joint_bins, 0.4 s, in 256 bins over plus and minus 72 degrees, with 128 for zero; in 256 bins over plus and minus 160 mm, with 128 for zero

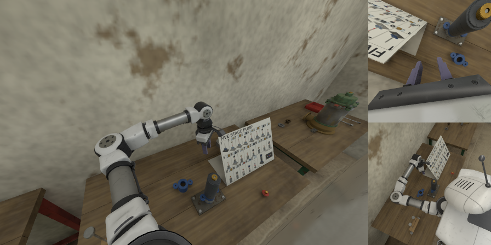R joints -14 88 82 108 80 91 50, 571 -331 230, -17 -11 -98, -58 81 1, 38. Torso joints 663. Base. Camera 247 -38 728, 71 -35 -61, -44 -90 0

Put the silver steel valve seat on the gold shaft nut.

138 119 131 100 132 115 125 173 128 128 128 128
